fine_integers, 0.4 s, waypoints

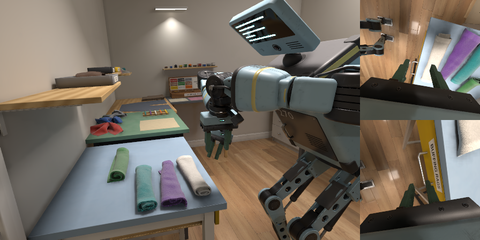R 450 -86 752, 39 17 -90, 92 0 40, 29. L 519 150 895, 1 -17 -99, 100 0 1, 53. Base. Camera 749 766 1162, -17 -95 -25, -98 19 -5
45038,-8586,75174,20217,20906,6014,2865,51874,15031,89535,21294,21256,-1744,5348,0,0,0

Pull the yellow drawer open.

47807,-6653,70731,19712,20502,6589,2865,51878,15035,89522,21292,21254,-1753,5348,-1,0,0
